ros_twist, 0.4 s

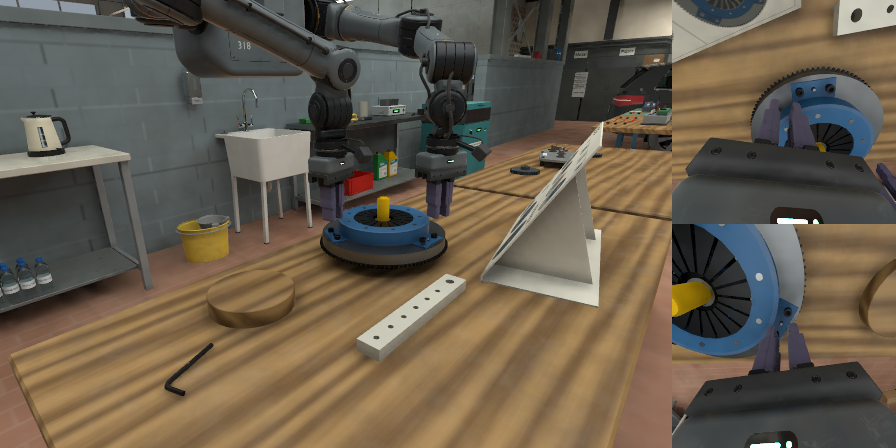R 400 -108 966, 0 0 -100, 14 -99 0, 17. L 560 46 967, 0 0 -100, -32 -95 0, 17. Base. Camera 942 -670 1218, -65 68 -33, 73 68 -2

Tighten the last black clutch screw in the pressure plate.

right_twist: {linear: {x: 0.196, y: -0.012, z: 0.047}, angular: {x: 0.01, y: 0.01, z: -0.14}}
right_gripper: {position: 0.017}
left_twist: {linear: {x: -0.149, y: 0.126, z: 0.046}, angular: {x: -0.01, y: 0.00, z: 1.01}}
left_gripper: {position: 0.017}
cmd_vel: {linear: {x: 0.000, y: 0.000}, angular: {z: 0.000}}
